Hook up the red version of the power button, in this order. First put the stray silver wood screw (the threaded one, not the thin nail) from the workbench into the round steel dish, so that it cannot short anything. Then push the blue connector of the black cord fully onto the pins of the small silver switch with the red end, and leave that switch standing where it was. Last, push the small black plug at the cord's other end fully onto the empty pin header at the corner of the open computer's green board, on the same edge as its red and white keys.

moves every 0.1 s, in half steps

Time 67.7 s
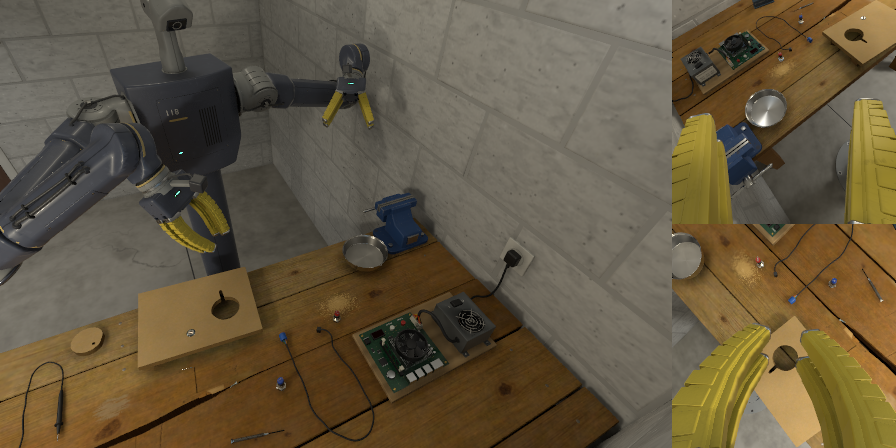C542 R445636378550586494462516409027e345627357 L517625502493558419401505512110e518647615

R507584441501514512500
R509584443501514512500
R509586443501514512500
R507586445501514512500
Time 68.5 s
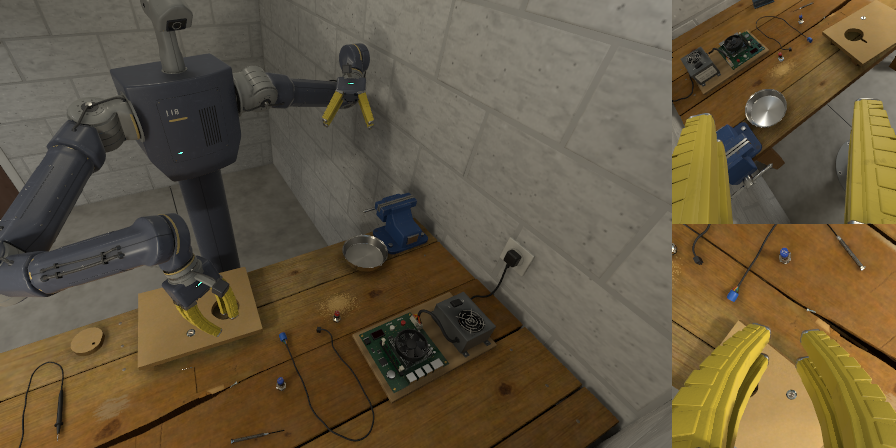C542 R448671355533594489444510418027e346641359 L517625502493558419401505512110e518647615

R508590451499516512500e523538510
R506592455499516512500e525530508
R506592459497518512500e524514504
R507588467497516510500e524514504
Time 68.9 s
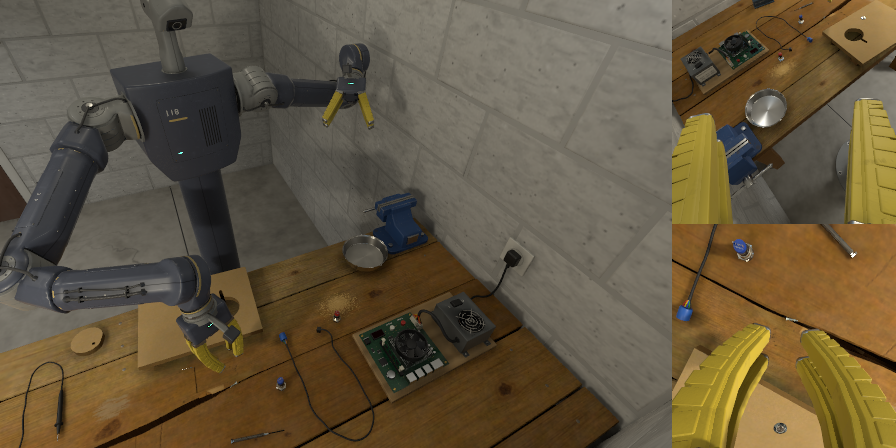C542 R449692345522596485433504425027e351647361 L517625502493558419401505512110e518647615

R506582473497512508500e520512504
R502568482498508504500e512510505
R503548490
R502528496
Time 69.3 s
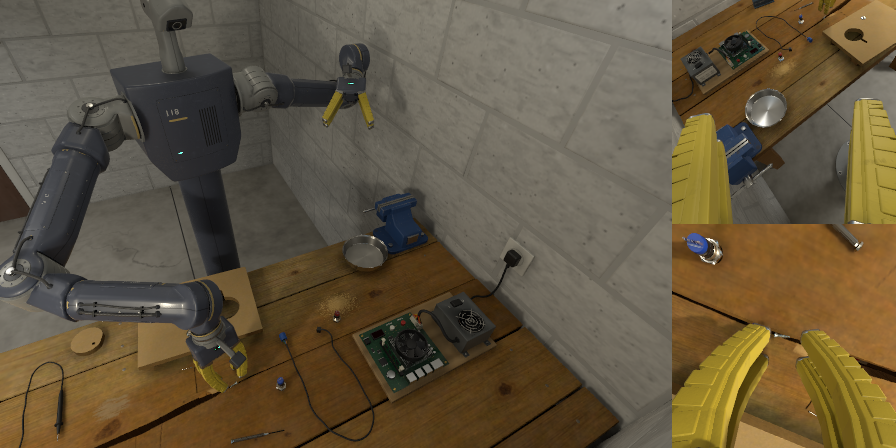C542 R450708341517597483429500430027e354650362 L517625502493558419401505512110e518647615

hold
hold
R500500500
hold
R500502496500500500523
